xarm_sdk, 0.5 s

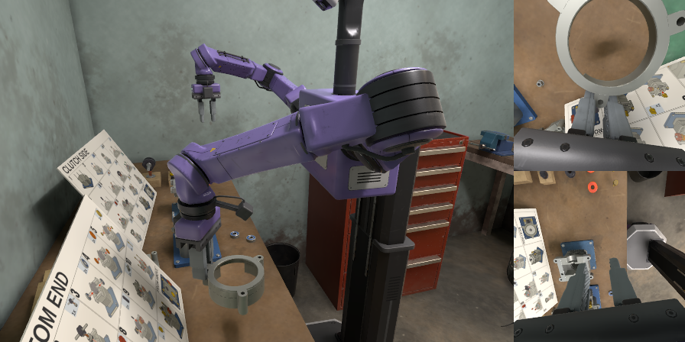R 421 -330 317, 0 0 -100, -99 -16 0, 30. L 466 311 138, 0 1 -100, 45 89 1, 17. Base. Camera 450 849 534, -16 -93 -34, -98 18 -1
right.set_servo_cartesian([421.3, -329.9, 317.1, -179.9, 0.0, -80.6])
right.set_gripper_position(271)
left.set_servo_cartesian([466.0, 311.2, 138.1, 179.6, -0.1, 153.4])
left.set_gripper_position(150)
base.move(0.0, 0.0, 0.0)

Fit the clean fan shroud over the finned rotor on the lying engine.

right.set_servo_cartesian([420.8, -329.6, 317.3, -179.9, 0.0, -80.6])
left.set_servo_cartesian([500.7, 187.3, 168.3, 179.8, -0.1, 153.9])
left.set_gripper_position(1)
base.move(-0.1, 0.0, 0.0)
